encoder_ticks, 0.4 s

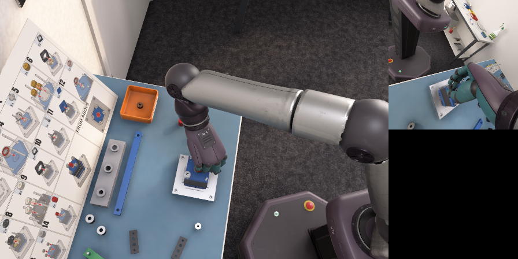R joints 39 39 -4 71 21 102 -151, 430 -257 106, 0 -1 -100, -29 96 -1, 10, tips 15 32 124, 23 58 125, 7 57 126, -10 40 66, -21 39 59. Torso joints 609. Base. Camera 584 14 925, -15 -40 -91, -97 24 6
2489,2493,2007,2858,2283,3206,335,10,15,32,124,23,58,125,7,57,126,-10,40,66,-21,39,59,609,0,0,2048

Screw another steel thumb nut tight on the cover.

2500,2334,1905,3119,2561,2861,758,0,16,41,122,23,56,124,7,54,124,-10,40,63,-21,39,57,609,0,0,2048
